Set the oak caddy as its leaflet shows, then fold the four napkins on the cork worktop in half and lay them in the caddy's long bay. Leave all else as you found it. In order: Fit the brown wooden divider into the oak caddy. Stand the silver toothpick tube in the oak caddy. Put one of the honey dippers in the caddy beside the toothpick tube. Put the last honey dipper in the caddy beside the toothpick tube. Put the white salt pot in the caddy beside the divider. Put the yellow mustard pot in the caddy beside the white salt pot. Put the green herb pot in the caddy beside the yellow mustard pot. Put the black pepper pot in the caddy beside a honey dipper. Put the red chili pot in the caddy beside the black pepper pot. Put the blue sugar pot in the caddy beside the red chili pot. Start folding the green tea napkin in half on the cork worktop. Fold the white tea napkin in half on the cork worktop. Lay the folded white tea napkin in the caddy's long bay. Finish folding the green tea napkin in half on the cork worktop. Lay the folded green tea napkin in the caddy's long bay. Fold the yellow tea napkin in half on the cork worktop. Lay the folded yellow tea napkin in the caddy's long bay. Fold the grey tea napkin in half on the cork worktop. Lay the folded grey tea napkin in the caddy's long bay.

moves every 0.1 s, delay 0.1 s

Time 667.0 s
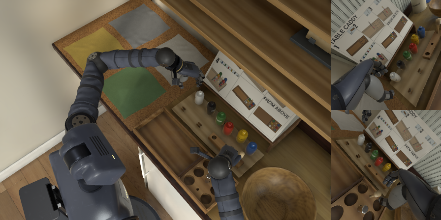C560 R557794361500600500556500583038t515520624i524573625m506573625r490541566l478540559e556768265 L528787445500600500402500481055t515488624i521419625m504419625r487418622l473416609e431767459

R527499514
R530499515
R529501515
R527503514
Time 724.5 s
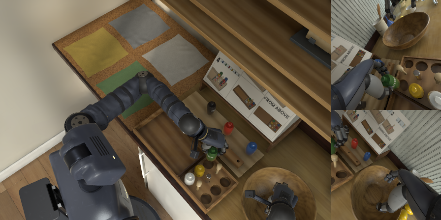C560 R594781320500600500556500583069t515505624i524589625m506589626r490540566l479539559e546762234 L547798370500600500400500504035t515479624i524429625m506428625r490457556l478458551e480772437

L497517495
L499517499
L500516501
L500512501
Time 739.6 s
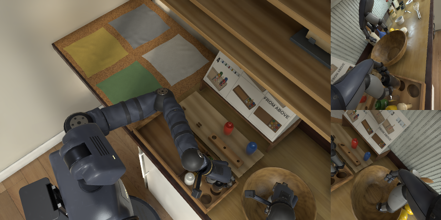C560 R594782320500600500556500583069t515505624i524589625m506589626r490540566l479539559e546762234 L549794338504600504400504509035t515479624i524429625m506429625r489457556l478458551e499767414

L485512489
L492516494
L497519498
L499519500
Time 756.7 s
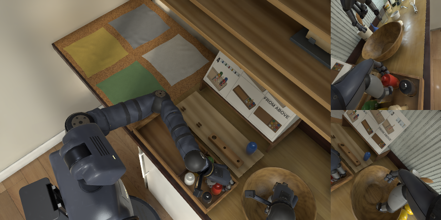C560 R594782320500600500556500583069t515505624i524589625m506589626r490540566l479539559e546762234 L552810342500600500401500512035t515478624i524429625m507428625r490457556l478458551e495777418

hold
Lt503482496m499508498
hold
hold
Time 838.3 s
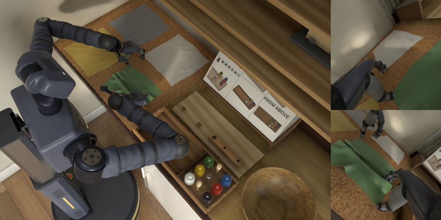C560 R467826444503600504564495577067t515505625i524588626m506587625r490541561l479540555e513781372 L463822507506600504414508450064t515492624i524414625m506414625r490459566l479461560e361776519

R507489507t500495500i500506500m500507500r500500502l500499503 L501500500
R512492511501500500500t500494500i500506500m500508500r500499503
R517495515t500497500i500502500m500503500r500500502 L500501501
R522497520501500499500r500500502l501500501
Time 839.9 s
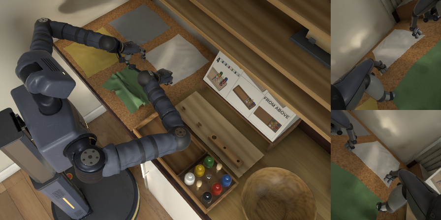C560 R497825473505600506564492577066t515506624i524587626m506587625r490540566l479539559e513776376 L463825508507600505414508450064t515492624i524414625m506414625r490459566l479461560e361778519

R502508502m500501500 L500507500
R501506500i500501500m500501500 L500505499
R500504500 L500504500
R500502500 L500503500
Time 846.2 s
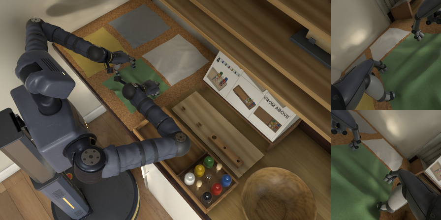C560 R481828459505600507564491576064t515508624i524586626m506587625r490540566l479539559e513779373 L451828496508600504414509450063t515492624i524414625m506414625r490459566l479461560e352775517

Lt500501500
R501501501 L501502501
R502501502 L502502502
R503501503 L503502503
R504501504 L504501504t501500500
R505501504 L505501505
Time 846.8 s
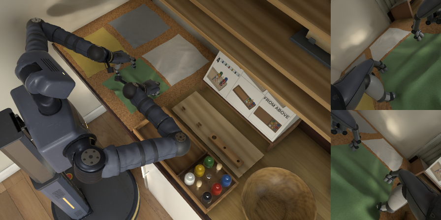C560 R482828460505600507564492576067t515505624i524586626m506587625r490540566l479539559e513779373 L451828497507600504414508450066t515495624i524414625m506414625r490459566l479461560e353776517

R506501504 L506501505t500497500
R506501504t499503501 L506501505
R506501504t499504501 L506501505t500494500
R505501504 L505501505
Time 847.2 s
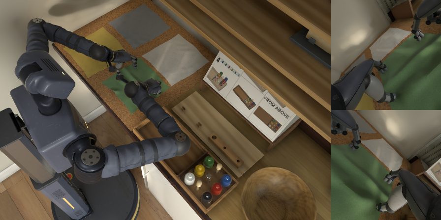C560 R484828461505600507564492576068t515503624i524586626m506587625r490540566l479539559e513779373 L453828498507600504414508450068t516497624i524414625m506414625r490459566l479461560e354776517

R505502505t499507500 L505501504t499493500
R506502505 L506501505
R506502505t500508500 L506501505t499494500
R506502504t500508500 L506501505
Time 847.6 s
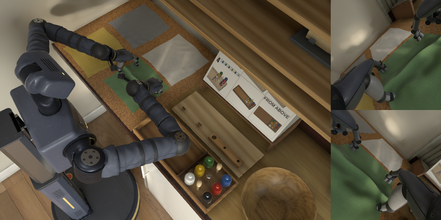C560 R485828463505600506564492576067t515504625i524586626m506587625r490540566l479539559e513778374 L455828500507600504414509450065t515493624i524414625m506414625r490459566l479461560e356777517

R505501504 L505501504
R505501504t500508500 L504501504t500496501
R504501503 L503501503
hold
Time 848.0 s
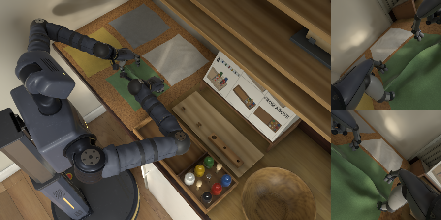C560 R487828464505600506564492576063t515508624i524586626m506587625r490540566l479539559e513778374 L457828501507600504414509450064t515493624i524414625m506414625r490459566l479461560e357777518

R502501501
Rt500503500 Lt500496500
Rt500502500
hold
Rt500501500
Rt500502500 Li500502500m500502500
R500502500t500505500i500498500m500498500 L500502500500500500500
R499502499500500500500t500503500i500497500m500497500 L499502499t500498500i500503500m500503500
R498502499i500499500m500498500 L498502498500500501500t500496500i500503500m500503500
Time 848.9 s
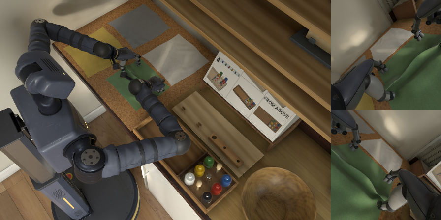C560 R487828464505600507564491576060t515510624i524585626m506586625r490540566l479539559e513778374 L457828502507600504414509450062t515492625i524415625m506415625r490459566l479461560e357777518

R498502499499500501500t501509500i500496500m500496500r500500498l500500498 Li500505500m500505500
R498502499t501500500i500499500m500498500r500500501l500500501 L498502498t500496500
R498501499t501505500i500497500m500497500r499500500l500501500 L498501498499500500500i500505500m500505500
R498501499t501502500i500497500m500497500r500500501l500500501 L498501498499500501500t501496500
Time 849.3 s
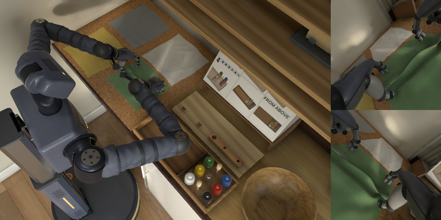C560 R487828464504600506564493576054t515513624i524582626m506582625r490540566l479539559e513778374 L456828501506600504414508450053t514488625i524420625m506420626r490459566l479461560e356777518

R498501499499500500500t501504500i500495500m500495500 L498501498t501496500i500504500m500504500
R498501498t501504500i500495500m500495500 L498501498t501496500i500503500m500503500
R498501498500500501500t501504500i500495500m500495500 L498501498t501496500i500505500m500504500
R498501498500500501500t501504500i500495500m500495500 L498501498499500501500t501495500m500503500
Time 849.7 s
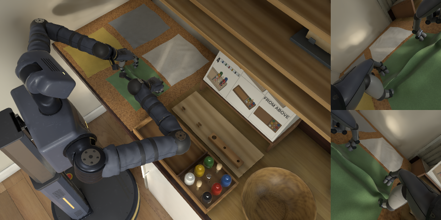C560 R486828463504600505564494577046t514517624i524578626m506578626r490540566l479539559e513778374 L455828500505600503414506450045t514484625i524424626m506424625r490459566l479461560e356777518

R498501499t501501500i500499500m500499500 L498501498t501495500i500504500m500504500
R498501499499500500500t501507499i500496499m500496499r500500499l500500499 L498501499t501495500m500503500
R498501499t501504500i500494500m500495500r499500500l501500500 L498501498t501497500i500502500
R497500499i500495500l500500501 L498501498500500501500t502491498i500505499m500504498r500500498l500500498
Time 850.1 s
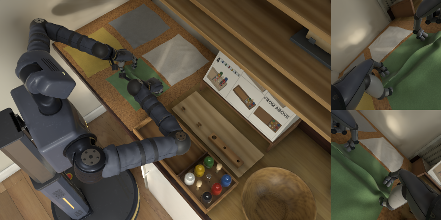C560 R485828462503600504564495577035t514523624i524572625m506572625r490540565l479539559e513778374 L454828499504600503414505450034t514479625i524429625m506429625r490459566l479461560e356777518

R498500499500500501500t501503500i500496500m500496500r500500501l500500501 L498501498t502489498i499507499m500506498r500500497
R499500499t501503500i500496500m500496500 L499500498t502485497i499508498m500508498r500500497l501500497
R499500498t501503500i500497500 L498500499t501488497i499507499m500507499r500500497
R498500499499500500500t501500500i500499500m500499500 L498500499499500500500t501490498i500506499m500506499r500500497l501499498
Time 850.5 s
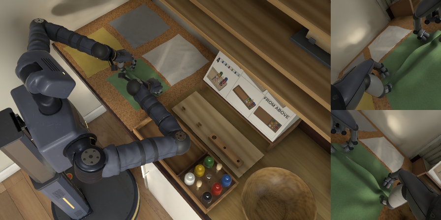C560 R484828462502600504564496577026t515526624i524566625m506567625r490540566l479539560e513778374 L453828498503600503413504450013t516465622i523437624m506437623r490459563l479461557e356777517

Rt501506499i500497499m500497499r500500499l500500499 Li500505499m500505499r500500497l500500498
R500500500t500501500i500499500m500499500 Lt500498500i500503500m500503500r500500497l500500498
Rt500506499i500496499m500496499r500500498 Lt499502501m500501501l500500498
Rt501511497i499494499m500494498r500500497l501500497 L501499500t499504502i500500501r500499497l500499498
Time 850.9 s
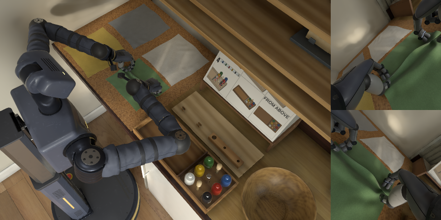C560 R484828462502600503564497577020t516529624i524564625m506564625r490540566l478539559e513778374 L453828498503600502413504450002t517459621i523442623m506442623r490459560l479460555e355777517

Rt501511497m500494498r500500497 Lt499505502m500499501l500499498
Rt500505499m500497499r500500497 L500500500t499504502r500499499l500499499
Rt499498501r500500497l501501498 Lt499507502i501494501m500495502r500501507l501501505
Ri500501501m500500501l501501498 Lt500508501i501492501m500493501l500501505
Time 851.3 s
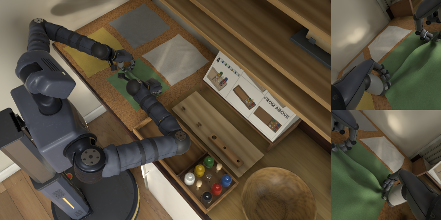C560 R484828462502600503564497577005t516539621i523558624m506559623r490540562l479539556e513778374 L453828498503600502413504450008t515464623i523442624m506441624r490459558l478459552e355777517

Rt499490502i501507501m500507502r500500502l500500502
Rt499491502i501507501r500499504 Lm500497500l500500502
Rm500505501l500500502 Lr500500502l500500502
Rr500500502l500500502
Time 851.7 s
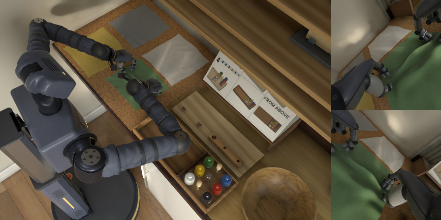C560 R484828462502600503564497577020t515530624i524564625m506565625r490540564l479539557e513778374 L453828498503600502413504450021t515471624i524435625m506435625r490460565l478460558e355777517

Rt500502500i500499500m500499500r500501502l500500502 Lt500499500i500501500m500501500l500501501
Rt501504500i500499500 L500500500500500501500t500496500i500502500
R500500500499500501500t500501500i500500501 Lt501490498i499505499m500504499r500500498l501500498
Ri500501500 L500500500500500501500t501484496i499508498m500507498r500500497
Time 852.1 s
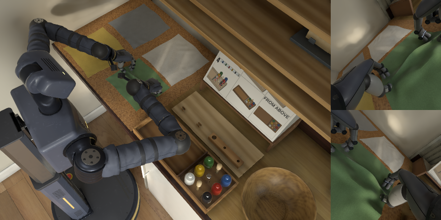C560 R484828462502600502564497577018t515531624i524564625m506564625r490540566l479539559e513778374 L453828498503600502413503450018t515469624i524436625m506435625r490460566l478461559e355777518

R500500500499500501500t501506499i500497499m500497499r500500499l500500499 L500500499499500501500t501486495i499508497m500508497l501499497
R499501499499500501500t501513497i499493498m500494498r500500497l500500497 L499500499499500502500t501490497i499505499r500500497l501500498
R498500499499500501500t502516495i499492498m500492497l501500497 L499500499i499504499m500504499r500500497l500500498
R498500498t501512496i499494499r500500497 L499500498r500500497l500500498
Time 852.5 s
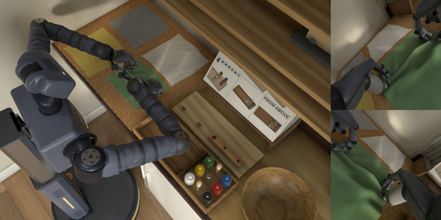C560 R484829461500600501564499577006t516539622i523560624m506560624r490540564l479539558e513778374 L453828498500600501413501450000t516457621i523442624m506442623r490460562l479460556e356777518

R498500498i500496499m500496499r500500497l501501498 L498500498t500494498i500505499r500500497l500500498
Rl500500498 L498500498m499504499r500500497l500499498
R498500498t500505499i500496499m500497500r500500497l500500498 L498500499t500493498i500506499l500499498
Ri499496499m500497499r499500497l500500498 L498500499i499506498r500499498l500499498
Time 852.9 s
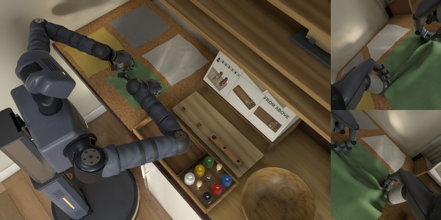C560 R483828461500600500564500577000t516544621i523557624m506556623r491540561l479540555e513778374 L452828497500600501413501450000t516457621i523443624m506443623r491460558l479460553e356777518

R499500499t500506498i499495499m499496499l500501498 L498500498t501492497m500504498
R499500499t501507498m499495499r500501497l500501498 Lt501491497i499506498m500505498l500499499
Rr500501498l500501498 L499500499r499499499l500499499
Ri499494498
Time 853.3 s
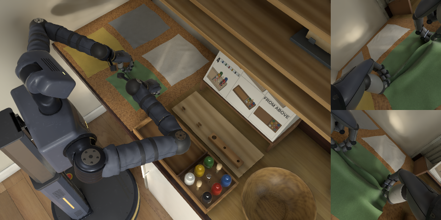C560 R482829460500600500564500577000t516544622i523557624m506555624r490541557l478541552e513778374 L451828497500600501413501450000t516457622i523442625m506443624r490459557l478458551e356777518

Rt501508497m500495498r500501499l500501499 Li499507498m500505498r499499499
Ri499493498 Lr500498499
Rr500502499 Lm500506498
Lt500490496i499507497
Rt500509497m500495498
Li498508497
Lt500491497i498507498
Rt500505498i499495498m500496498 Lt500493497i499506498m500504498
Rt500502499i499496499m500497499 Lt500493498
Rt500501499i500497499m500498499r499500501l500500501 Lt500495498i499505498m500503498r500501501l500500501
R500499500t499496501i500499500m500501500r500497503l501498504 L501499501t499501501i499501500m499500500r500501502
Rt499492502i500503500m500504501r500498505l501498507 Lt499507502i500498500m500497501r500503506l501502505
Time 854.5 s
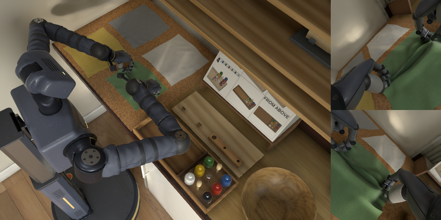C560 R482828460500600500564500577000t516543622i524556625m506555624r490543557l478542552e513778374 L451828497500600501413501450000t516458622i523443625m507444624r490457556l478458551e356777518

Rt499491502m500505501r500498508l500499504 L500500500t499508502m500496501r500502506l501503507
Rl500500502 Lt499507501i501497500
Rt500496501i500502501r500500504l500500502 Lr500500502l500501504
Rt500496500i500503500m500503500 L500499500t500504500i500497500m500497500r500500502
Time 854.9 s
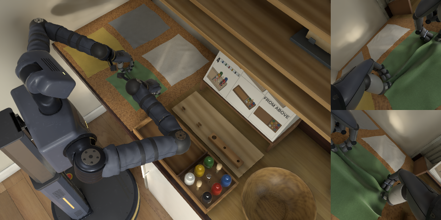C560 R482828460500600500564500577010t515535624i523559625m506560625r490540565l478540557e513778374 L452828497500600501413501450010t515465624i524441625m506440625r490460563l479461558e356777518

R501500500r500500501 Lr500500502
Lt500502500r500500502
Rt500498500i500502500m500502500l500499501 Lt500502500i500498500m500498500r500500502
R500499500t500497500i500503500m500503500 L500499500t500503500i500497500m500497500
